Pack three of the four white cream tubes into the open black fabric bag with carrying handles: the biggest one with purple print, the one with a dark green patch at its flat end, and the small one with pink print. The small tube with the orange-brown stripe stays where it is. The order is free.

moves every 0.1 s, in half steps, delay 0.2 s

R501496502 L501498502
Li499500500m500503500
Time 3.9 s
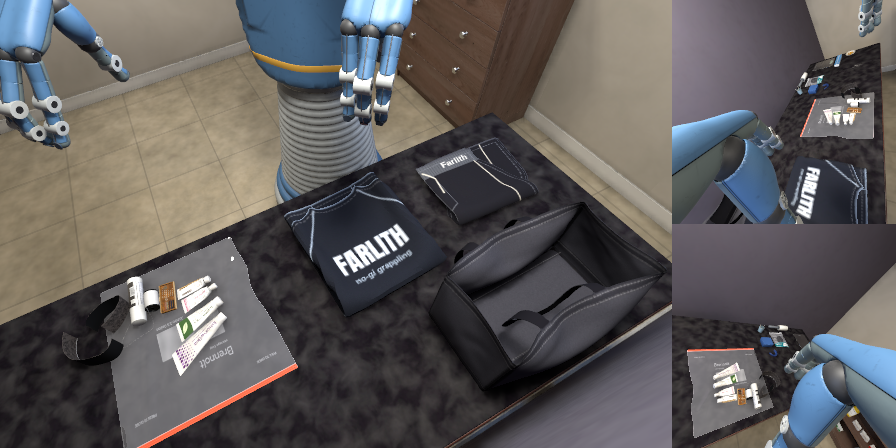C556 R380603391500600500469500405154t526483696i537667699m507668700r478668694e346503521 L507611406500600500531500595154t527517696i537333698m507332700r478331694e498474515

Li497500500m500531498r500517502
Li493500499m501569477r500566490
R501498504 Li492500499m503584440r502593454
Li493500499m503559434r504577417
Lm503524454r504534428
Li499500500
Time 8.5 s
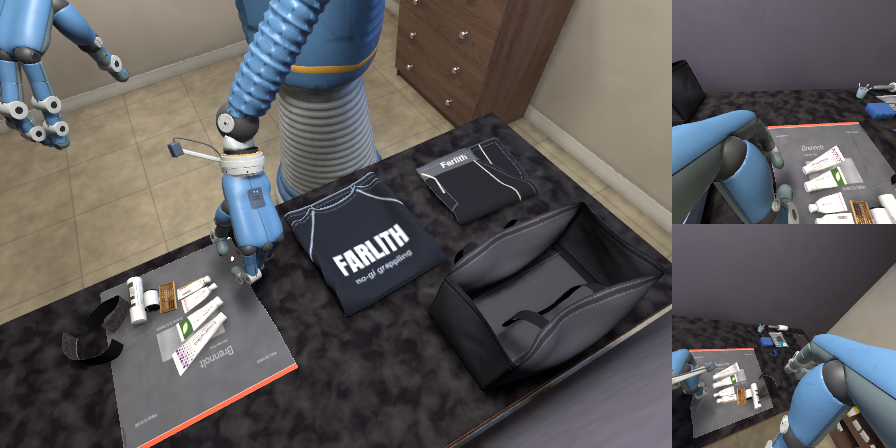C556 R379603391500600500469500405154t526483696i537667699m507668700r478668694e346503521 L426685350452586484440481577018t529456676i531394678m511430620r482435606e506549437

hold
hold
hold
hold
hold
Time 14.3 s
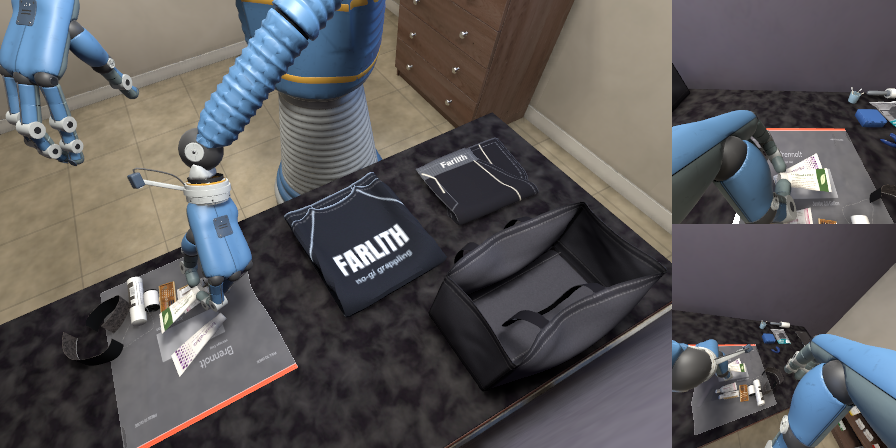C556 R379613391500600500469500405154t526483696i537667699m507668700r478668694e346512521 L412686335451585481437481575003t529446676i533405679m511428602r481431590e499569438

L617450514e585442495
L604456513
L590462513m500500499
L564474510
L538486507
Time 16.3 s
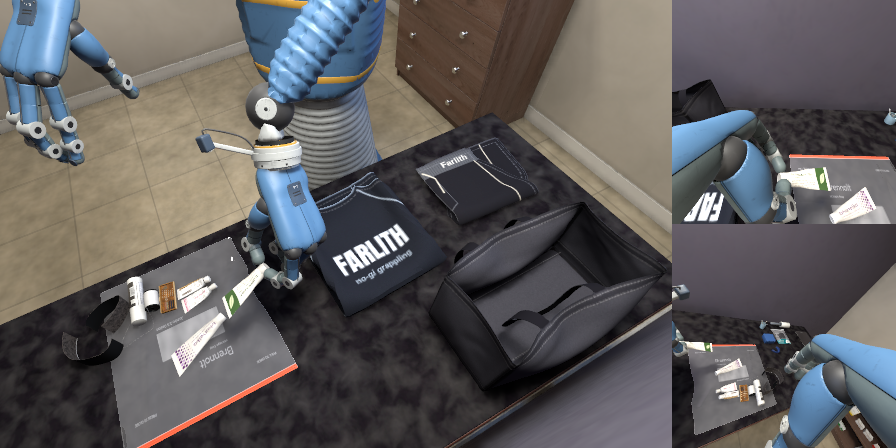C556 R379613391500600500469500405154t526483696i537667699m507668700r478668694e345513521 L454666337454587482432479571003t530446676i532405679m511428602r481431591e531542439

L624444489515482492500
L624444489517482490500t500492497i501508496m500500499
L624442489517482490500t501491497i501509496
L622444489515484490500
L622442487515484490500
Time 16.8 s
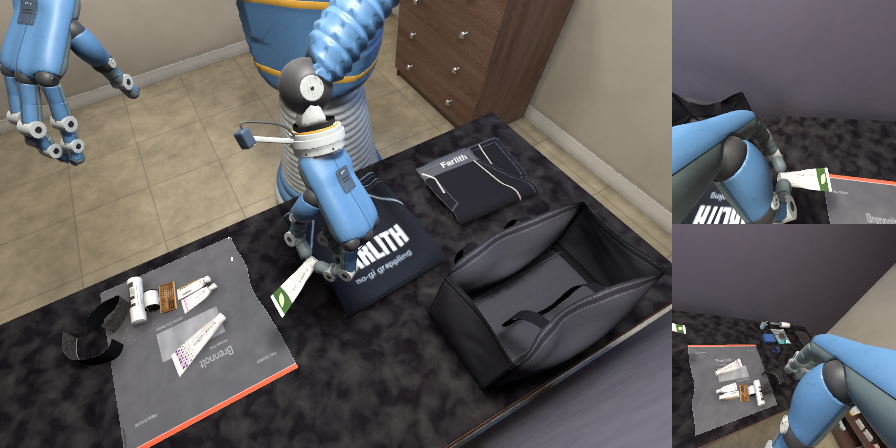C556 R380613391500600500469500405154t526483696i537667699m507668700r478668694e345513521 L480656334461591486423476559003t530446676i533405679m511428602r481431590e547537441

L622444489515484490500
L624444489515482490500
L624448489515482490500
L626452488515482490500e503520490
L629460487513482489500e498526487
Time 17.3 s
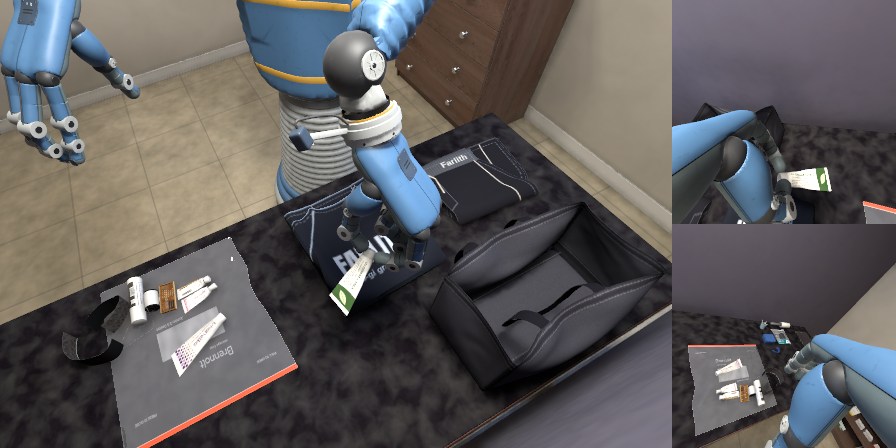C556 R380613391500600500469500405154t526483696i537667699m507668700r478668694e345513521 L507645331468594492415475546003t529446676i533405679m511428601r481431590e557536443

L630468487513484489500e496532484
L632478488513484489500
L632486488513484491500
L632498490511484491500
L632508490511486491500
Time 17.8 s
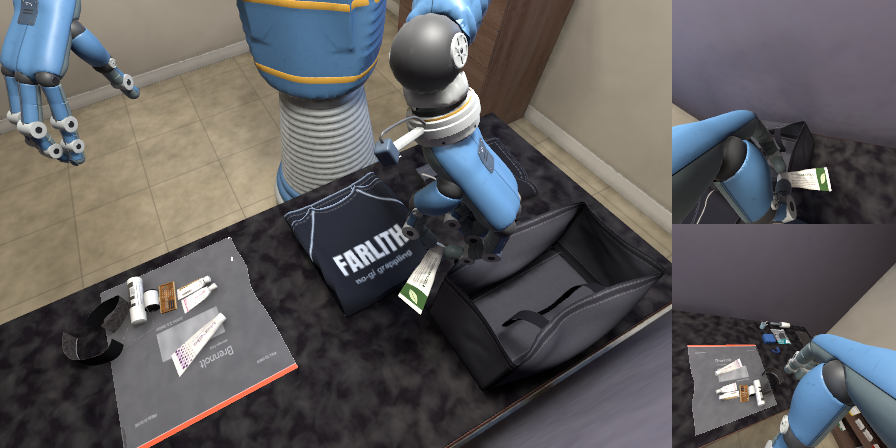C556 R380613391500600500469500405154t526483696i537667699m507668700r478668694e345513521 L535638328474597499408476532003t529446676i533405679m511428601r481431590e562539443

L626526490509486490500
L615548491509488490500
L587578495507490491500
L556604499
L527622501
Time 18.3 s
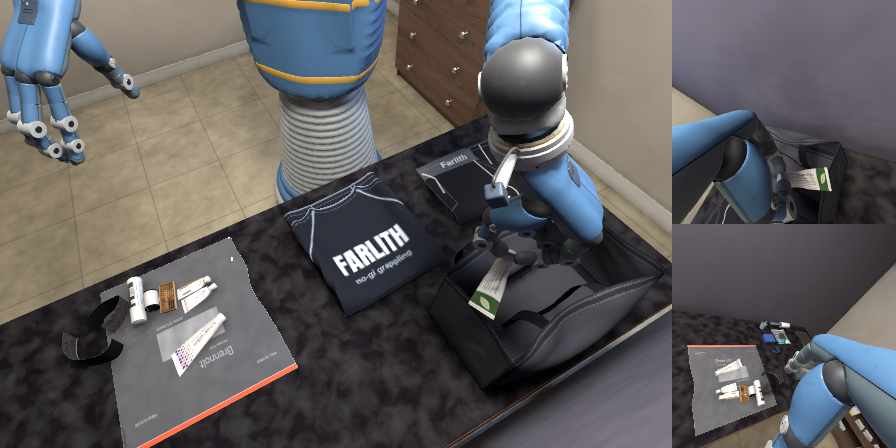C556 R380613391500600500469500405154t526483696i537667699m507668700r478668694e345513521 L563641325479597506405478520003t529446676i533405679m511428601r481431590e564550439

L509628505
L501624504
L498616506
L498604506
L500590506
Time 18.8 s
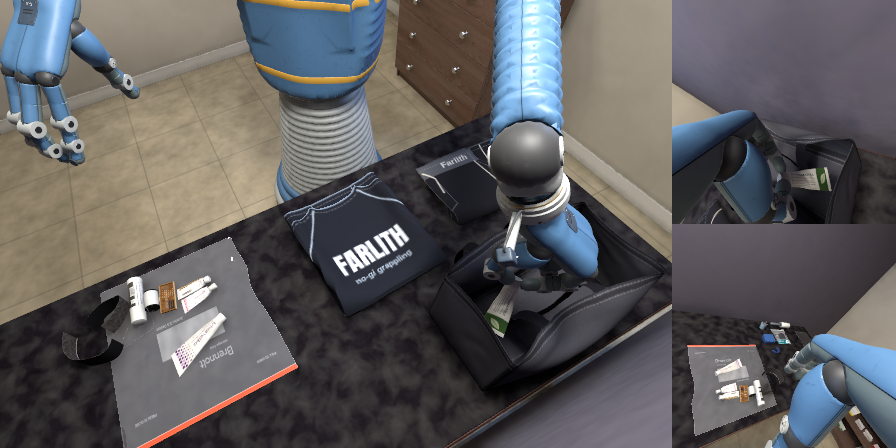C556 R380613391500600500469500405154t526483696i537667699m507668700r478668694e345513521 L571666325480598508404479517003t529446676i533405679m511428601r481431590e563565435

L500572506
L498556506
L498538506
L498524506
L498512506
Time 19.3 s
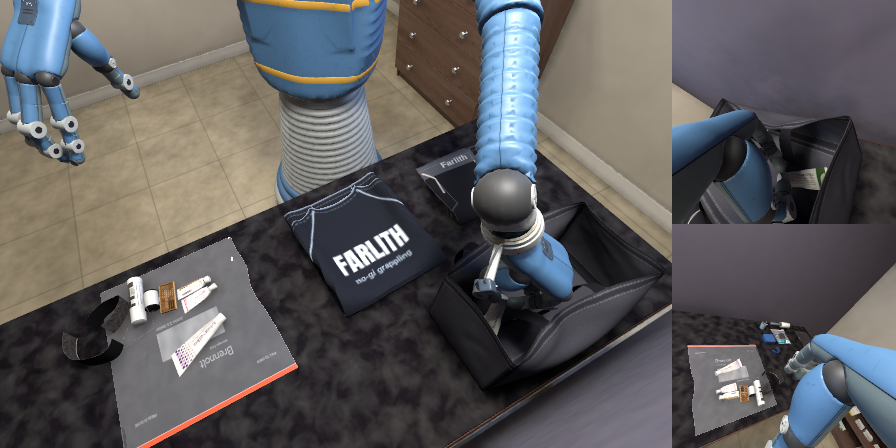C556 R380613391500600500469500405154t526483696i537667699m507668700r478668694e345513521 L571686325481598508404480517003t529446676i533405679m511428601r481431590e562576433

Lt502494497i501506497
Lt501496498i500504498
Lm500500501
Lr500500501
hold
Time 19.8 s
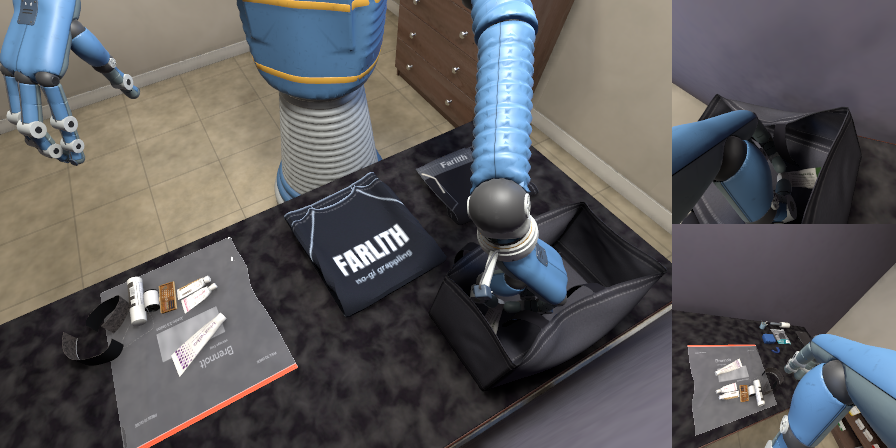C556 R380613391500600500469500405154t526483696i537667699m507668700r478668694e345513521 L571690325481598507404480517003t530446676i532405679m511428601r481431590e561579432

Lt500498499i500502499
Lt500500501i500501500m500500499r500500499
Lt500502500i500498500r500500499
Lt500503500i500497500
Lt500506500i499493500m500501503r500501502
Lt500510501i499489500m500501509r500502508
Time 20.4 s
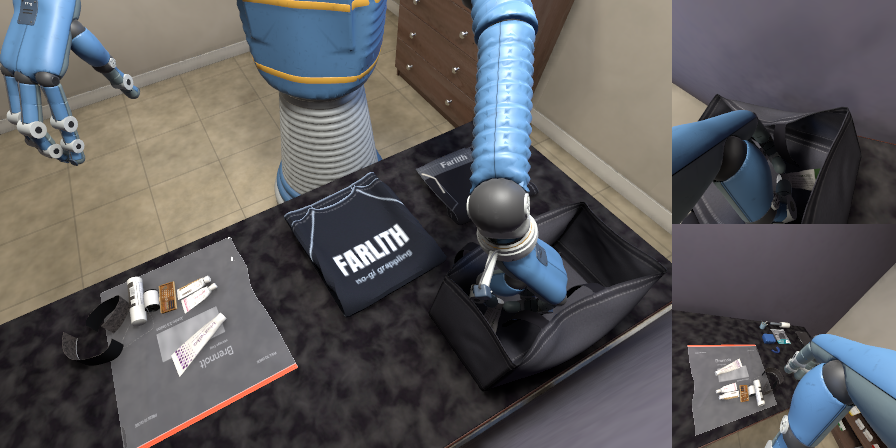C556 R380613391500600500469500405154t526483696i537667699m507668700r478668694e345513521 L571690325481598507404480517004t530447677i532405679m511428601r481431590e561579432

Lt500508500m500503512r500504510
Lm500501512r500503510
Lm500500509r500501508
hold
Lm500499503r500500503
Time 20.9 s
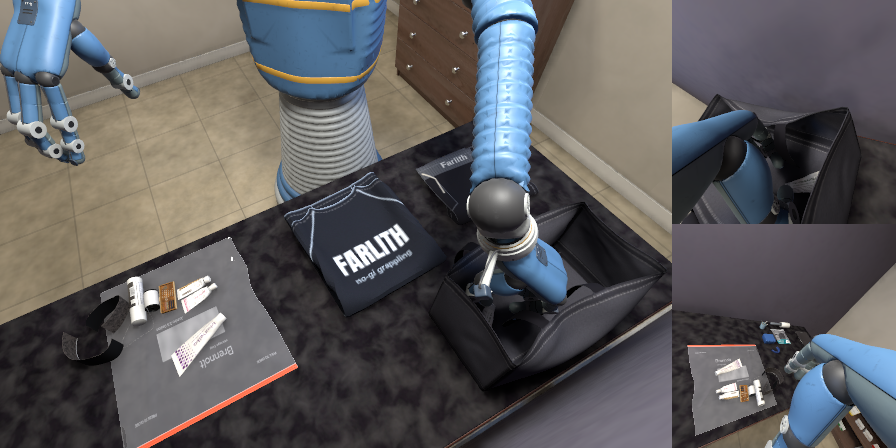C556 R380613391500600500469500405154t526483696i537667699m507668700r478668694e345513521 L571690325481598507404480517019t530457676i531393679m511431614r482435601e561579432

Li500500499
Lr500500501
L498492508
hold
hold
L500492506
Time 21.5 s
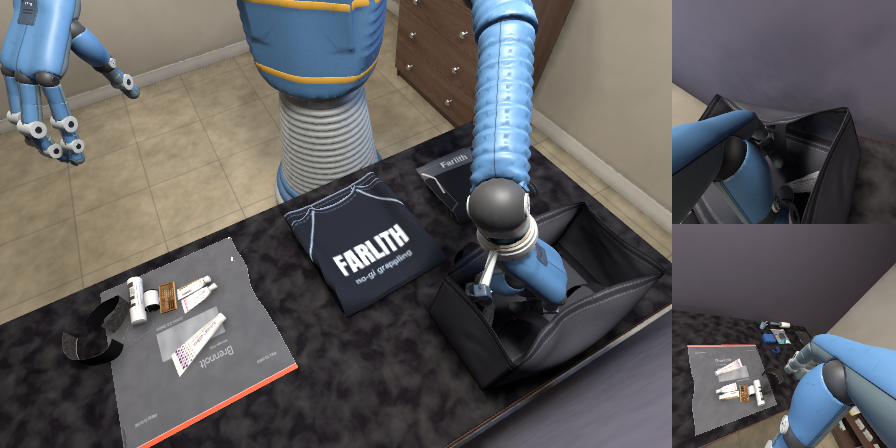C556 R380613391500600500469500405154t526483696i537667699m507668700r478668694e345513521 L571690325481598507404480517020t530457676i531393678m511430619r481435606e561579432

L500490506
L500482506
L498470506e473512492
L498450506
L498428506
L496400505
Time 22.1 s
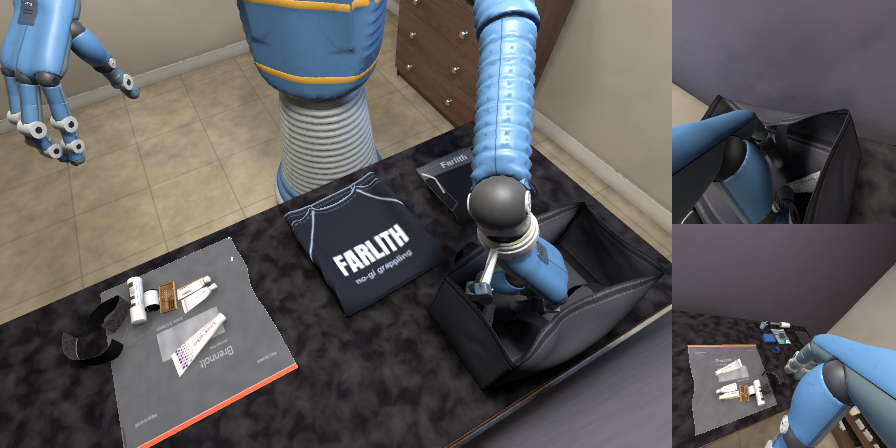C556 R380613391500600500469500405154t526483696i537667699m507668700r478668694e345513521 L571688325481598507404480517020t530457676i531393678m511430619r481435606e562577433

L496380507
L477374508500502500500
L452382509496504501500
L418408512493510502500
L390440513489512503500
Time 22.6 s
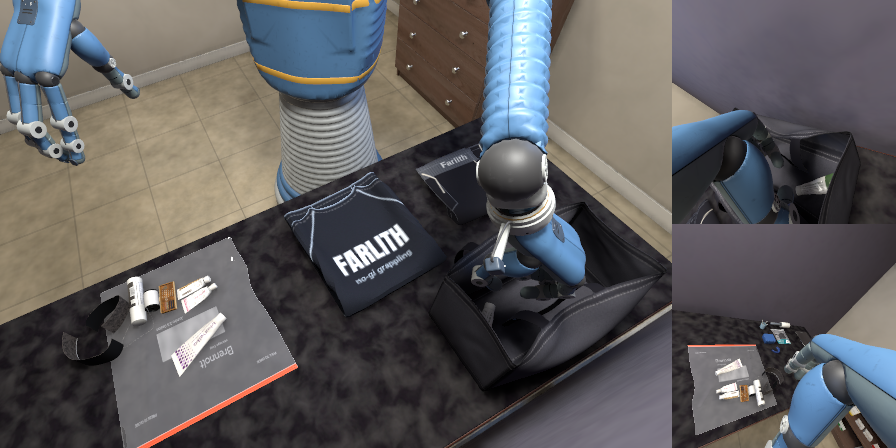C556 R380613391500600500469500405154t526483696i537667699m507668700r478668694e345513521 L570669325481598506404480518020t530457676i531393678m511430619r481435606e564564435

L373468514487516502500
L365484516486516504500e461468499
L363494515486516504500
L363498515484516506500
L367508516484518506500
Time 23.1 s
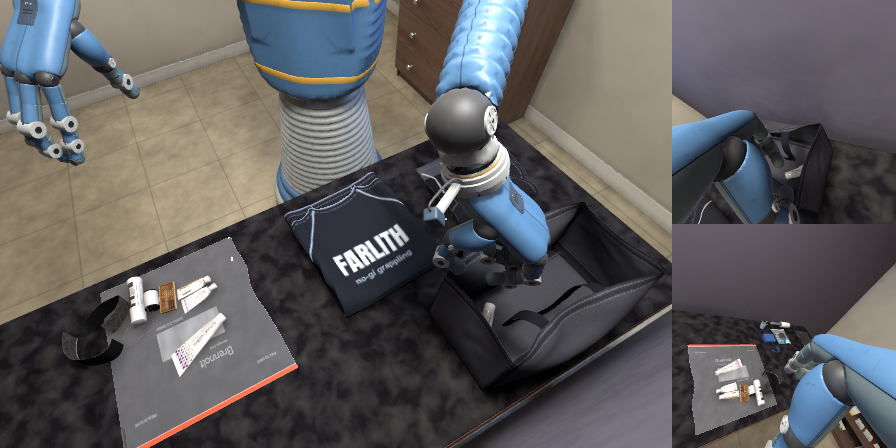C556 R380613391500600500469500405154t526483696i537667699m507668700r478668694e345513521 L548657326480598499406481528020t530457676i531393678m511430619r481435606e562549439

L367514516484518506500
L367520516484518506500
L367526516482518505500
L369530515482520505500
L371534515482520505500
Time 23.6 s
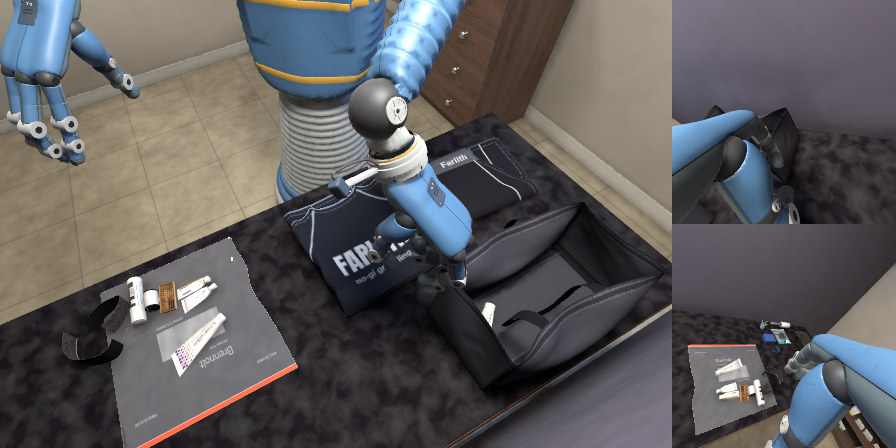C556 R380613391500600500469500405154t526483696i537667699m507668700r478668694e345513521 L519659328477597490411483542020t530457676i531393678m511430619r481435606e554543439

L371538515481520507500e427518488
L373544516481520507500
L373544514481520507500
L373546514480520505500
L373546514480518505500
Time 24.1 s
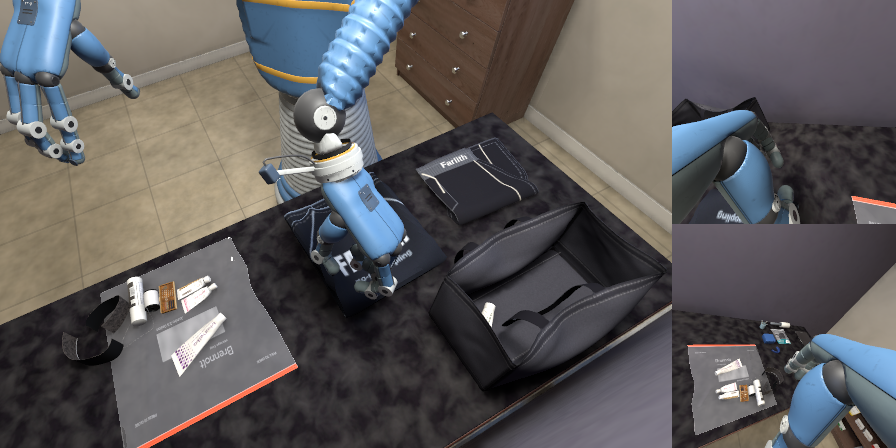C556 R380613391500600500469500405154t526483696i537667699m507668700r478668694e346513521 L490668330472594481418487556020t530457676i531393678m511430619r481435606e540542438

L375550515482518505500
L376550513484516506500
L378552513484514504500
L378554511486512504500
L380558512486512504500
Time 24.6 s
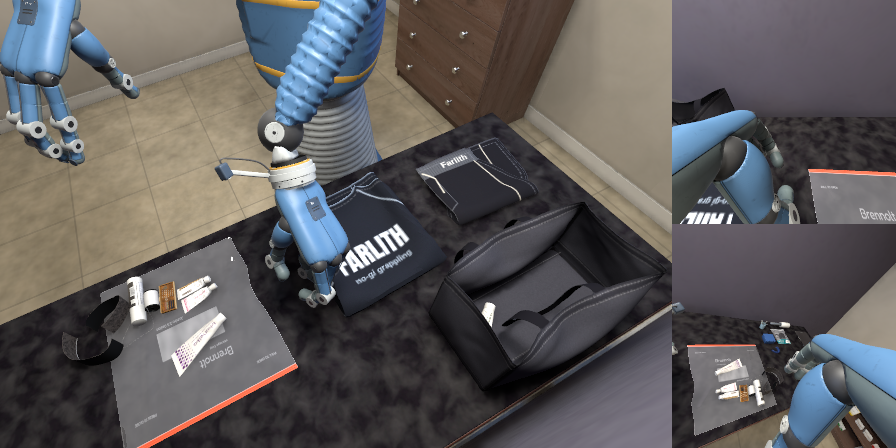C556 R380613391500600500469500405154t526483696i537667699m507668700r478668694e346512521 L463678332466590473427493568020t530457676i531393678m511430619r481435606e523548437

L383558510489510503500
L389558510491508504500
L400554509
L415546507495502503500
L432536506495502503500
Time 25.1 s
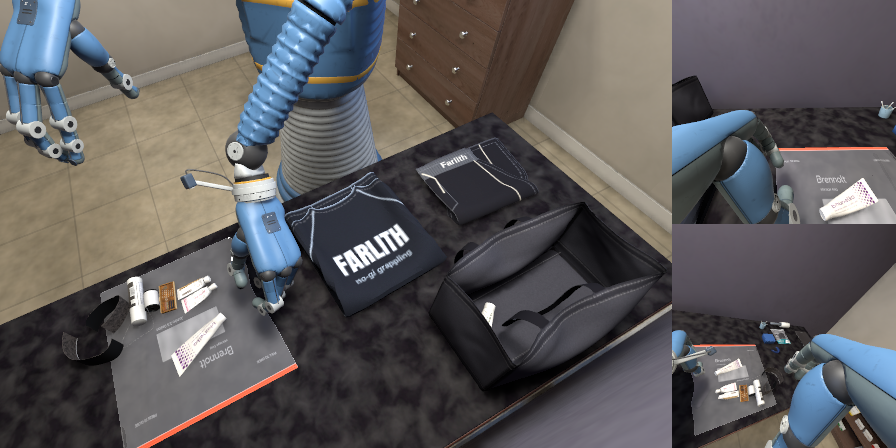C556 R380613391500600500469500405154t526483696i537667699m507668700r478668694e346512521 L437691333462587469434497575020t530457676i531393678m511430619r481435606e504563437

L451526505
L470516502
hold
hold
hold
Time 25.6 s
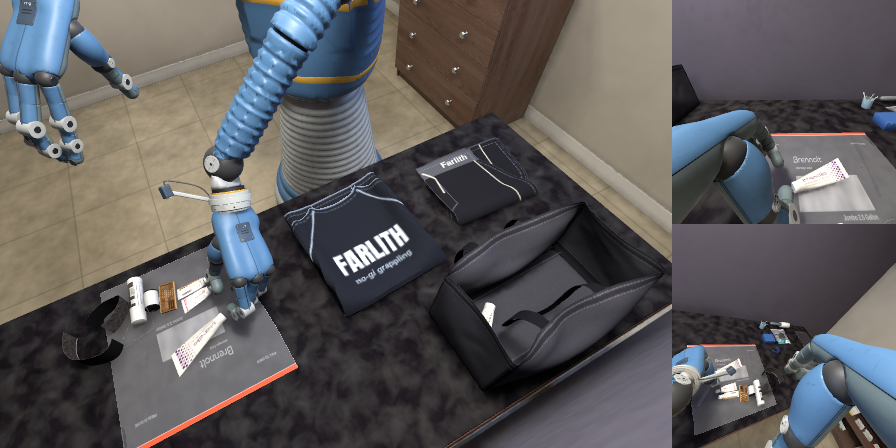C556 R379613391500600500469500405154t526483696i537667699m507668700r478668694e346512521 L422700334461586468435498576020t530457676i531393678m511430619r481435606e494575439

L503496503
hold
L500498500
L494504492
L486512484
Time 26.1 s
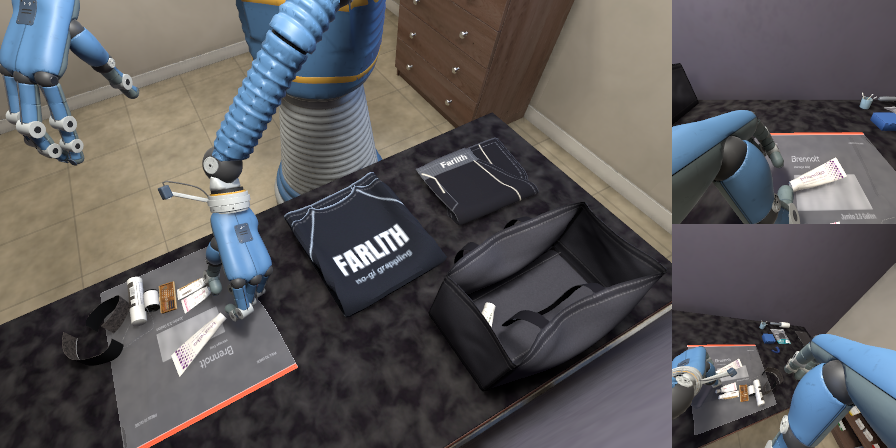C556 R379613391500600500469500405154t526483696i537667699m507668700r478668694e346512521 L421700334460586468435498576020t530457676i531393678m511430619r481435606e493576439

L477524473
L468530466498502501500
L466532465
L471530469
L481526478
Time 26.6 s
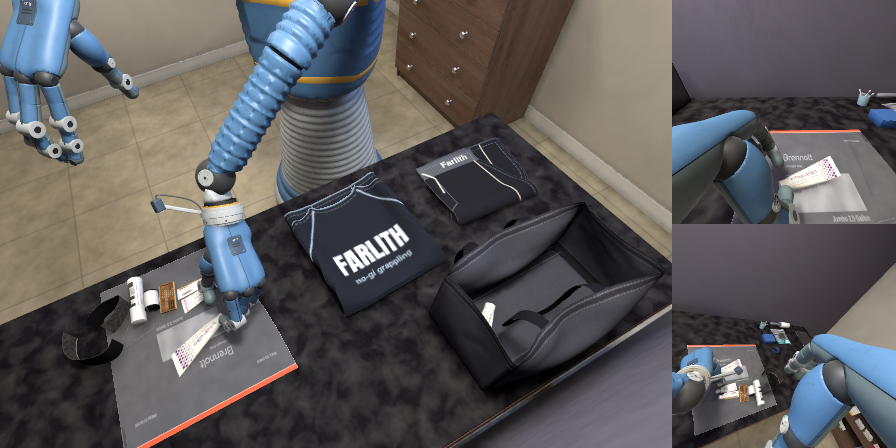C556 R379613391500600500469500405154t526483696i537667699m507668700r478668694e346512521 L416705329460586469435498576020t530457676i531393678m511430619r481435606e490585440

L489524487
L495520495
L498514499
hold
hold
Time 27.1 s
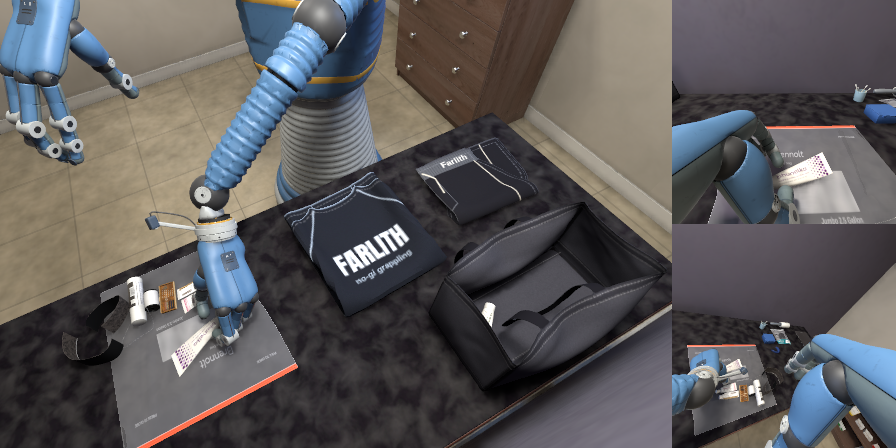C556 R379613391500600500469500405154t526483696i537667699m507668700r478668694e346512521 L412712324460586469435498576020t530457676i531393678m511430619r481435606e485601444

L505496505
hold
hold
hold
Lt500494499i500504500
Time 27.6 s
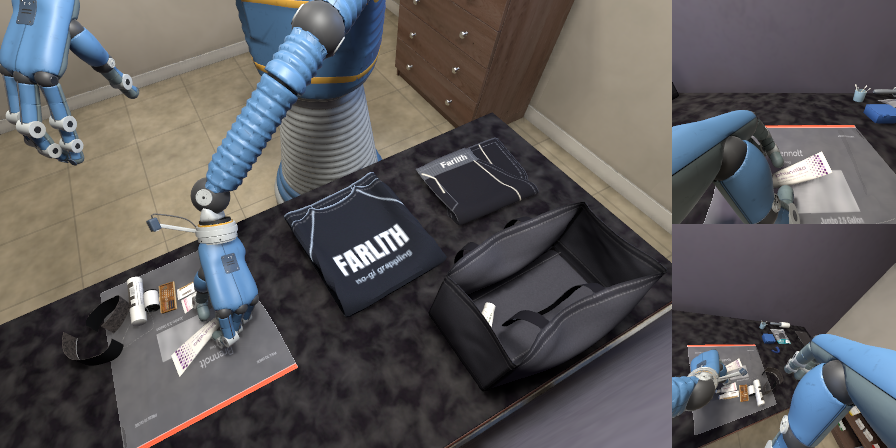C556 R379613391500600500469500405154t526483696i537667699m507668700r478668694e346512521 L412713323460586468435499576020t530457676i531393678m511430619r481435606e484604445

hold
Li500504501
Li500504500
Li501505500
Lt500499501i501505500
Lt500498500i501505500
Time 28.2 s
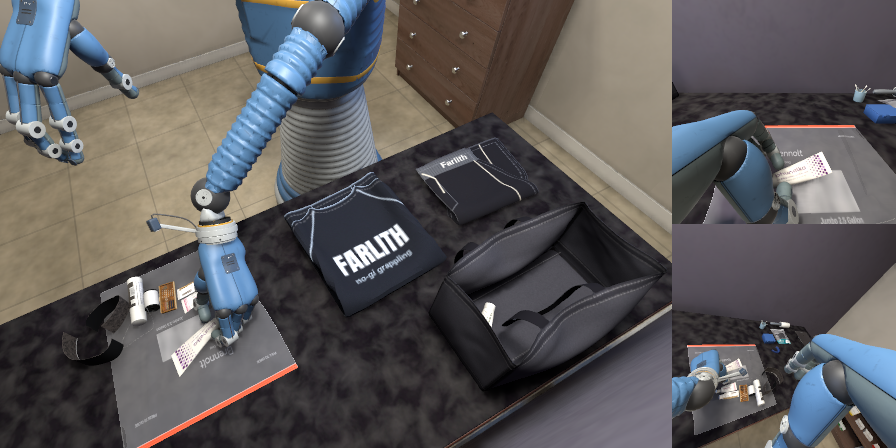C556 R379613391500600500469500405154t526483696i537667699m507668700r478668694e346512521 L412713323460586467435499576012t530452675i531397679m511430619r481435606e484604445

Lt500497500i500501500
Lt500499499i500502499
Lt500497499i500504498m500500496r500500496
Lt500495498i501507497m500501495r500500495
Lt500494498i501507497m500501495r500500495
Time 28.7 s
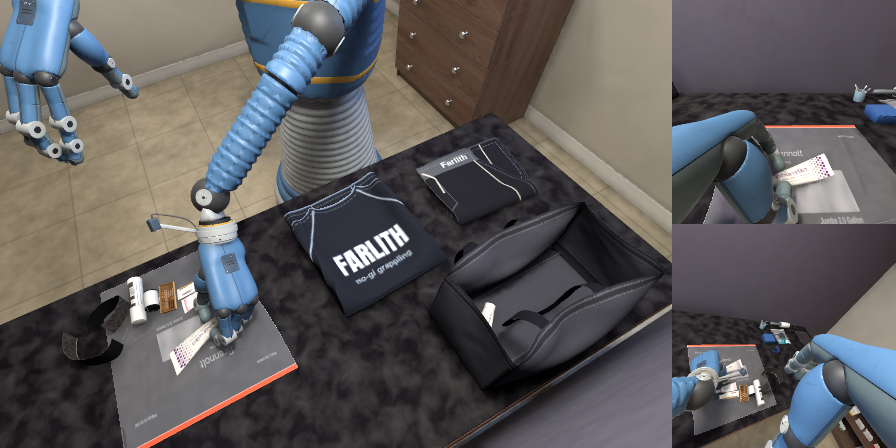C556 R379613391500600500469500405154t526483696i537667699m507668700r478668694e346512521 L412713323460586467435499576008t530450676i532402679m511430619r481435606e484604445

L504490507t501493498m500500495r500500495
L504482507t501496499i501504499m500500495r500499495
L503468505t501497499i501503499m500500495r500499496
L501452502m500500495r500499496
L500436500t501496499i500503499m500500495r500499496
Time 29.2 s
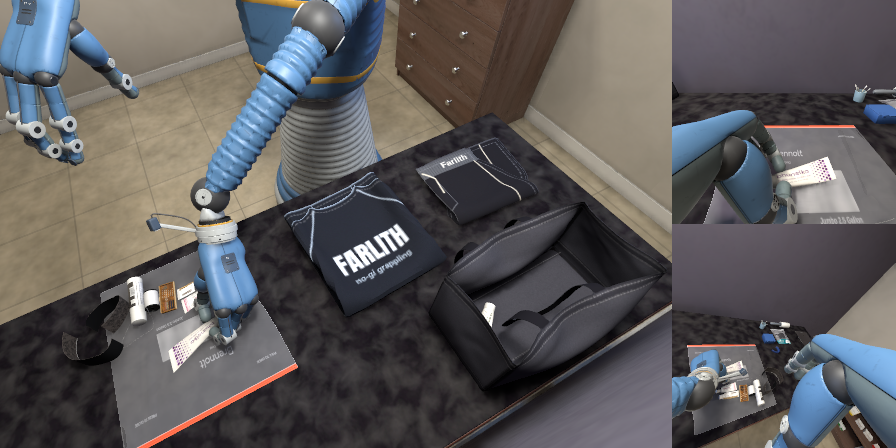C556 R379613391500600500469500405154t526483696i537667699m507668700r478668694e346512521 L412712323460586467435499576007t529449676i532404678m511430611r481435598e484603445

L497422497t500497499m500500496r500499496
L496408493t500496499i500504499m500499496r500498497
L499392489t501495498i501505498r500498498
L517392492m500498498r500498498
L550400500t501494498i501506497
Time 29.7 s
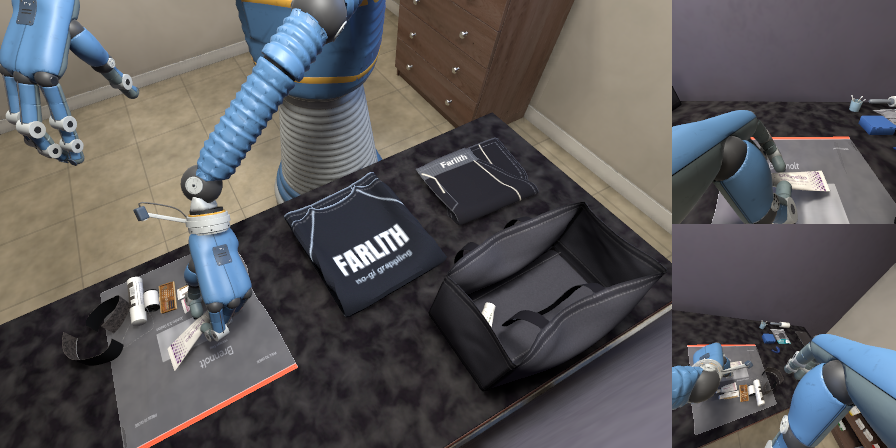C556 R379613391500600500469500405154t526483696i537667699m507668700r478668694e346512521 L411700322460585467435499576006t530449676i532404679m511430604r481433592e486593442

L583418509t500493498i501507497m500499499
L602432514t500493497e577406476
L609442518t501491497i502509496e578414483
L609448520
L601454518
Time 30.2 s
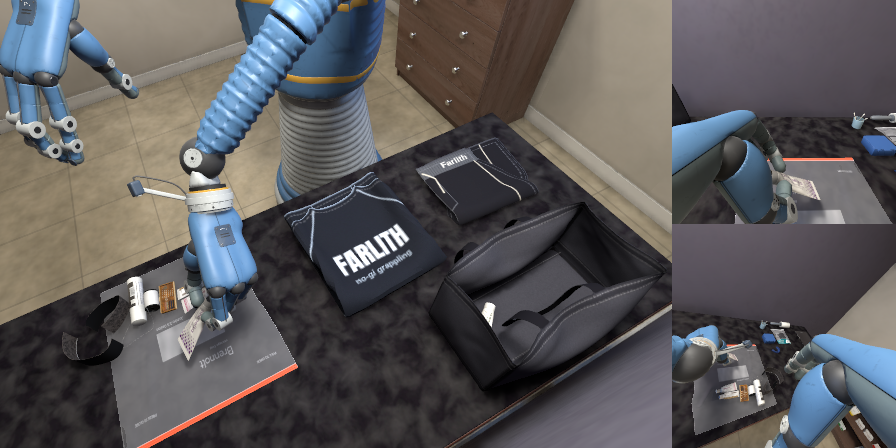C556 R379613391500600500469500405154t526483696i537667699m507668700r478668694e345512521 L421681321460585466435500576007t530449676i532404679m511428601r481431590e497570438

L585460516
L559472513
L535484508
hold
hold
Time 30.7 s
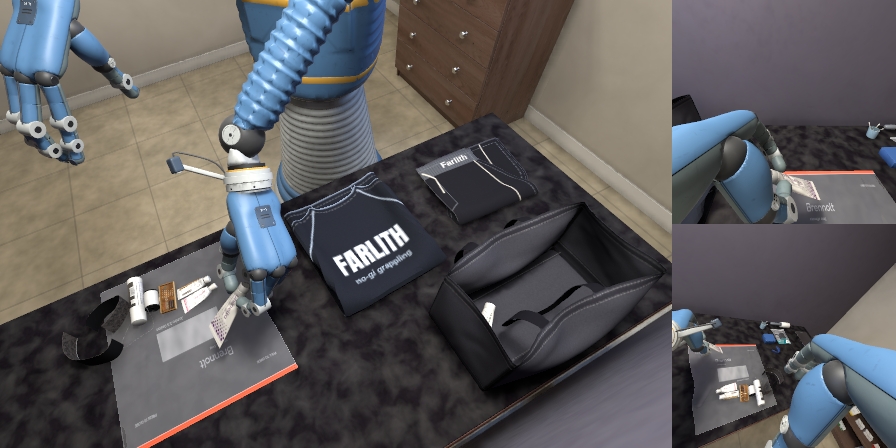C556 R380613391500600500469500405154t526483696i537667699m507668700r478668694e345513521 L440671324459585467436499576006t530448676i533404679m511428601r481431590e512553437

Lt500494498i500506498
Lt500496499i500504499
hold
Li501504498m500500501r500501501e474510503
Le456502510
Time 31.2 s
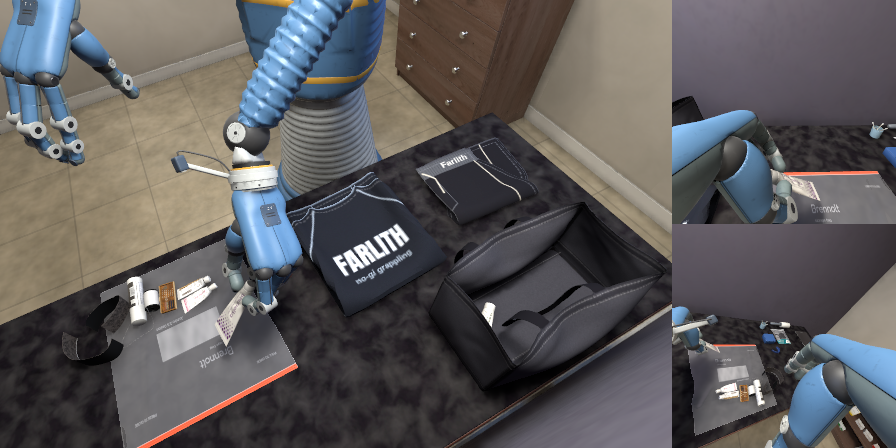C556 R380613391500600500469500405154t526483696i537667699m507668700r478668694e346513521 L442671324460586468435499576007t530448676i532404679m511428601r481431590e514552437

Le441496517
L501496504i501505497e439498518
Lt501494498i501506497e438500520
Li501507497m500500499r500499499e438504520
Lt501493497i501508497e438508522
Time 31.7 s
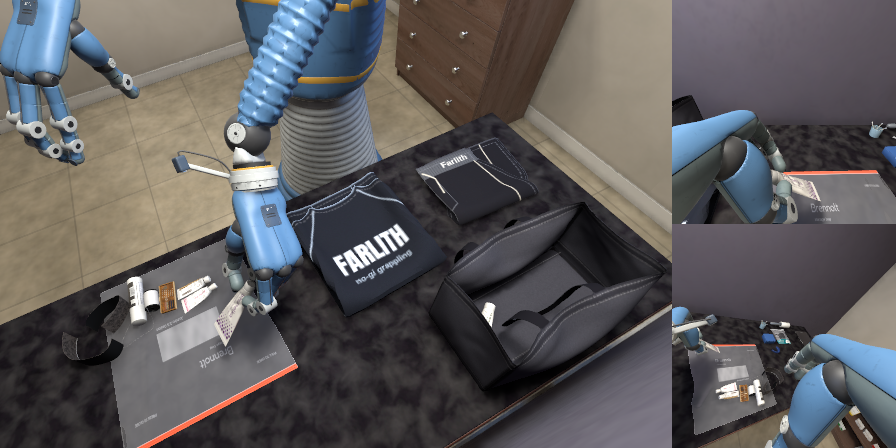C556 R380613391500600500469500405154t526483696i537667699m507668700r478668694e346513521 L442672324459585468436498577007t530449676i532404679m511428602r481432591e507549440

L512490503499500498500t500491496i501509496e453504518
L532480505499504496500e483494510
L562470507500510492500e518478501
L593462508501514490500
L614452509501518488500
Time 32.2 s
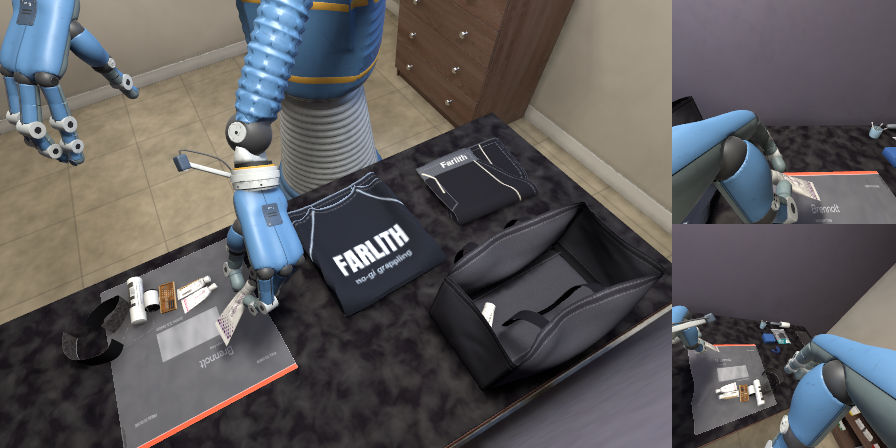C556 R379613391500600500469500405154t526483696i537667699m507668700r478668694e346513521 L443671324459585468436499577007t530449676i532404679m511428601r481431590e496544446

L626450511501520488500
L630448512501522488500
L631450514503522488500
L631448514503520488500
L631448514503520488500
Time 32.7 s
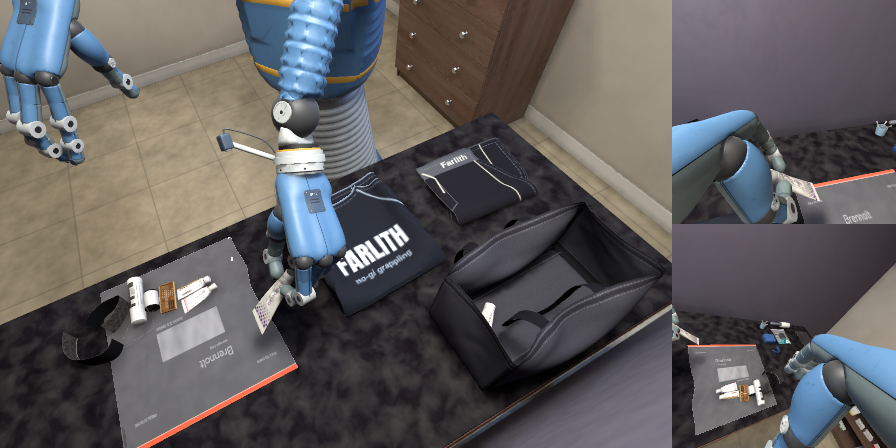C556 R380613391500600500469500405154t526483696i537667699m507668700r478668694e345513521 L466662326463589473447504585006t530448676i532404679m511428601r481431590e509531448

L632448512501520488500
L634450513501522488500
L631450514501522488500
L629450514504520487500
L627450513504520487500
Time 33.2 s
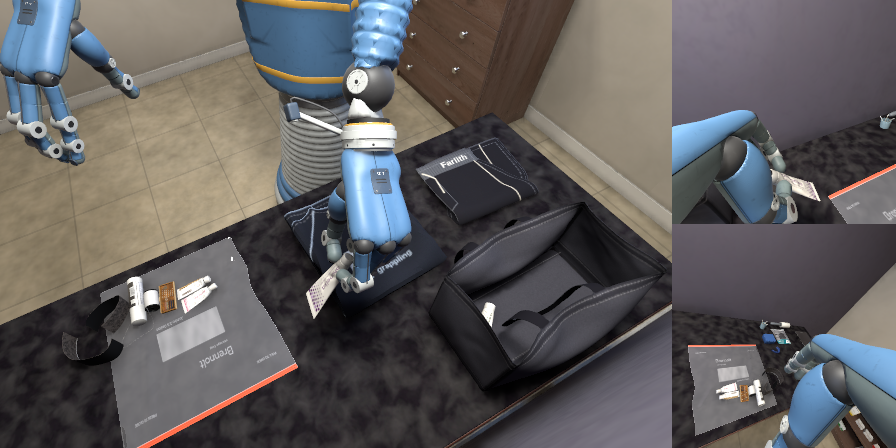C556 R380613391500600500469500405154t526483696i537667699m507668700r478668694e345513521 L493651327467592480462507592006t530448676i532404679m511428601r481431590e534519451

L627450513502520486500
L630452512502520486500
L632456512501520488500
L632462512501520488500
L634468513501520488500
